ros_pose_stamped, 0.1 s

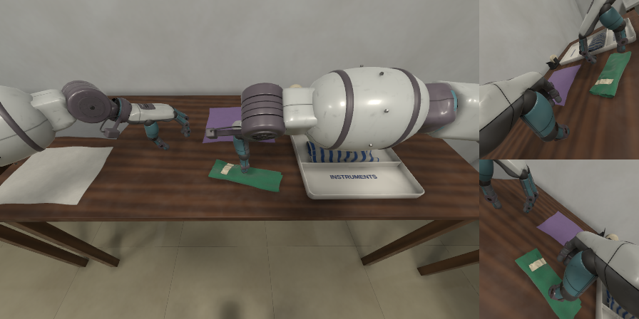R 616 -8 896, -7 0 -100, 99 11 -7, 64, tips 21 16 154, 30 100 155, 6 100 154. L 703 223 896, 13 -16 -98, -63 75 -21, 60, tips 21 -18 153, 30 -98 154, 5 -98 155. Base. Head 0 49. Camera 232 0 1322, 66 0 -75, 0 -100 0
right_pose: {position: {x: 0.6161, y: -0.0080, z: 0.8960}, orientation: {x: -0.665, y: -0.746, z: 0.023, w: 0.025}}
right_gripper: {position: 0.0637}
right_thumb: {thumb_x: 0.0209, thumb_y: 0.0162, thumb_z: 0.1535}
right_index: {index_x: 0.0299, index_y: 0.1003, index_z: 0.1547}
right_middle: {middle_x: 0.0055, middle_y: 0.1003, middle_z: 0.1544}
left_pose: {position: {x: 0.7034, y: 0.2225, z: 0.8964}, orientation: {x: -0.342, y: 0.934, z: -0.097, w: 0.037}}
left_gripper: {position: 0.0596}
left_thumb: {thumb_x: 0.0213, thumb_y: -0.0183, thumb_z: 0.1532}
left_index: {index_x: 0.0299, index_y: -0.0982, index_z: 0.1544}
left_middle: {middle_x: 0.0055, middle_y: -0.0982, middle_z: 0.1546}
base: {forward: 0.0000, left: 0.0000, turn_left: 0.000}
head: {pan: 0.003, tilt: 0.849}

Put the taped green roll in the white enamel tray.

right_pose: {position: {x: 0.6156, y: -0.0089, z: 0.8950}, orientation: {x: -0.710, y: -0.704, z: 0.012, w: 0.016}}
right_gripper: {position: 0.0690}
right_thumb: {thumb_x: 0.0209, thumb_y: 0.0122, thumb_z: 0.1535}
right_index: {index_x: 0.0299, index_y: 0.1043, index_z: 0.1547}
right_middle: {middle_x: 0.0055, middle_y: 0.1043, middle_z: 0.1544}
left_pose: {position: {x: 0.7037, y: 0.2228, z: 0.8963}, orientation: {x: -0.342, y: 0.934, z: -0.097, w: 0.037}}
left_gripper: {position: 0.0601}
left_thumb: {thumb_x: 0.0215, thumb_y: -0.0180, thumb_z: 0.1532}
left_index: {index_x: 0.0299, index_y: -0.0984, index_z: 0.1544}
left_middle: {middle_x: 0.0055, middle_y: -0.0984, middle_z: 0.1543}
base: {forward: -0.0001, left: 0.0000, turn_left: 0.000}
head: {pan: 0.004, tilt: 0.848}
